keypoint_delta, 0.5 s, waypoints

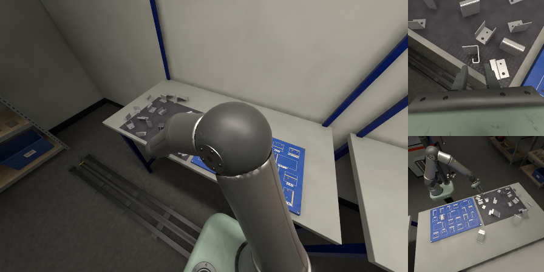R -185 578 409, -8 80 59, 99 0 15, 32. Base. Camera 660, 0 77 64, 100 0 0

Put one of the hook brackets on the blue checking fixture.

R498540531499499502499500502
